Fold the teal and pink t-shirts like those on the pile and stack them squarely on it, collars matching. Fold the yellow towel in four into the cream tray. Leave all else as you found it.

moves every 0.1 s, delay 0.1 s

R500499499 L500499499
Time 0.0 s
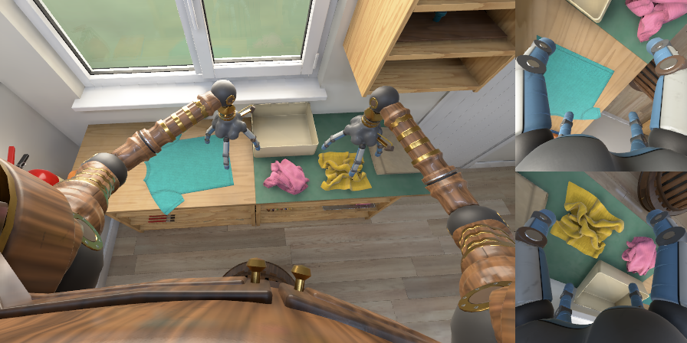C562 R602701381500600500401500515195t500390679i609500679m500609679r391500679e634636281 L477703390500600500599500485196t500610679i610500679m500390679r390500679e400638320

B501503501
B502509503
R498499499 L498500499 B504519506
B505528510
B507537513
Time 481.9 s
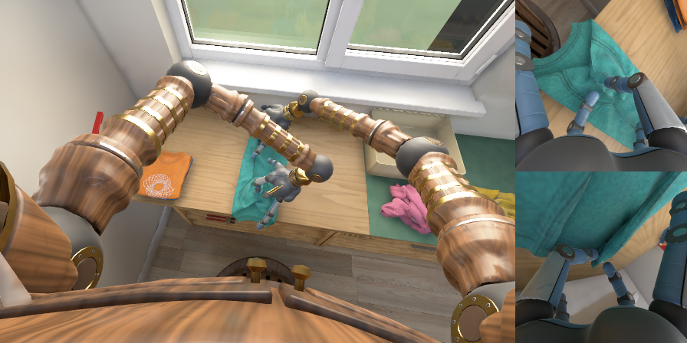C562 R504707411434574510427433513025t500477678i640500663m500521678r361500663e605621320 L510706335445583509418444513026t500523679i638500663m500478678r361500663e463596357

R498498499 L498498500i506500496m500499500
R498498499 L498498499t500499500
R498498499 L498499499
R498497499m500499500 L498499499
Li502500498
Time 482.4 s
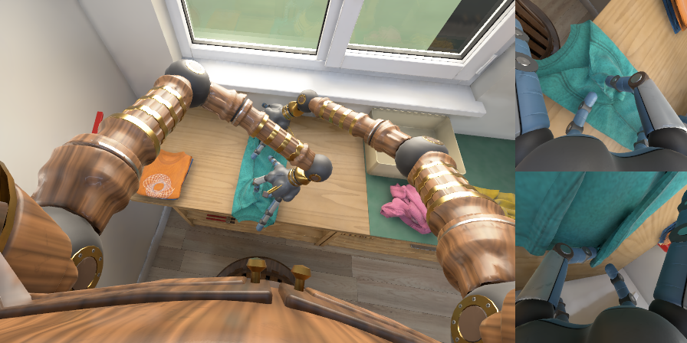C562 R503707411434574510427433513031t500475679i646500658m500525679r354500657e604620320 L509705336445583509418444513030t500524679i644500659m500475679r354500657e462596357

R500499499500499497500e495493507 L500499499500500498500
R500500498499499493500e494486512 L502499499500500496500
R500499499498500490500 L503499499499500494500
R500500499498500488500 L504499498498500492500
R500500498498500485500 L505499498498500490500
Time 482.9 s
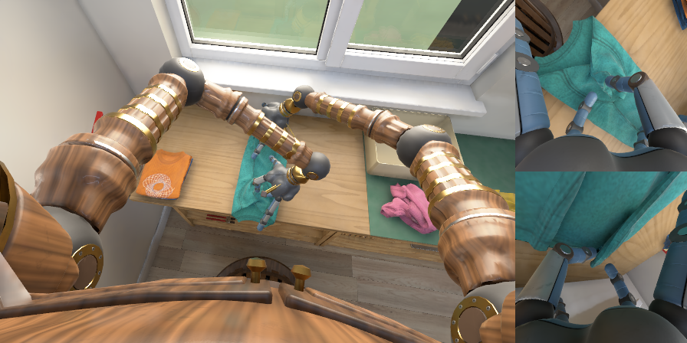C562 R504707411444583508418444513030t500475679i646500658m500524679r354500657e602612326 L511705335452588508414452514030t500524679i644500659m500475679r354500657e457595358

R501501498498500484500 L505500498499500489500
R501501499497500483500e473475519 L504501498499500489500
R501501499497500483500 L504501498498500489500
R500501499498499483500 L503502499498500487500
R501502498498499483500 L503503499497500486500
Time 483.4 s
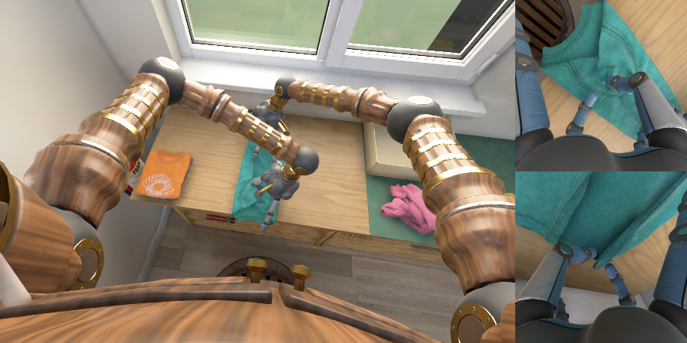C562 R506709410472596504405472515030t500475679i646500658m500524678r354500657e590600336 L515706335472596505405472515030t500524679i644500659m500475679r354500657e443596358

R501502498497500483500 L503503499497500485500e464504496
R502502499497500483500 L503503498498500485500
R502501498498500485500 L504503497498500486500
R503500498499500488500e466496505 L506502497498500487500
R504500498499500491500 L506502498498500490500
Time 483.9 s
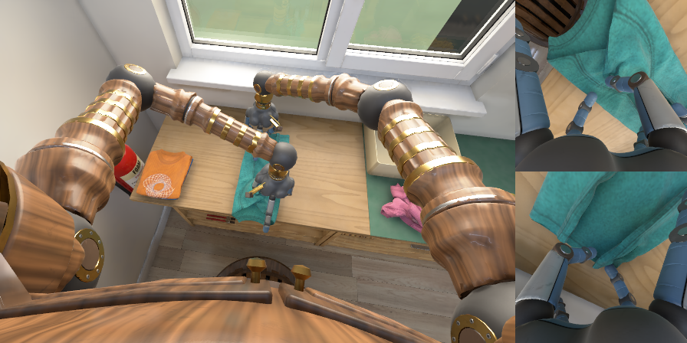C562 R508710410498600500401498516030t500475679i646500658m500524678r354500657e575596340 L518708334496600501401496516030t500524679i644500659m500475679r354500657e429598356

R504499498499500493500 L505501499499500493500
L504500499500500496500
hold
hold
Rm501501501
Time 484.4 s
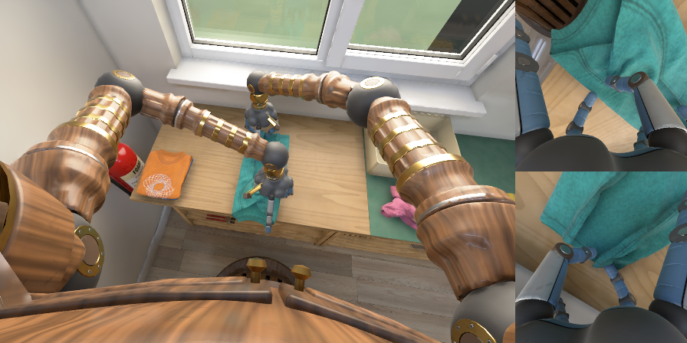C562 R509711410506600499401507516030t500475679i646500658m500524678r354500657e568595340 L520708334505600500401505516030t500524679i644500659m500475679r354500657e421601354

hold
hold
R501499498
R502499498
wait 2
Rm500499499
